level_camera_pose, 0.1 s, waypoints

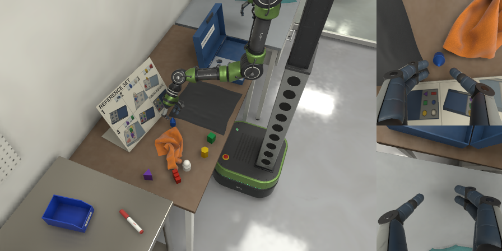R 399 1221 1919, -24 97 -5, -96 -23 16, 60, tips 0 -39 145, 12 38 146, -12 38 146. L -97 1277 1083, 0 100 0, -68 0 -73, 41, tips 0 29 145, 12 -29 146, -12 -29 146. Base. Camera 1363, -1 78 62, 100 1 0
R600805730476597495404477516060t500500500i500500500m500500500 L476819521500600500432500427041t500500500i500500500m500500500 B500500500

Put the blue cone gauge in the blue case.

L477826520500600500432500426036t500498500i500501500m500501500
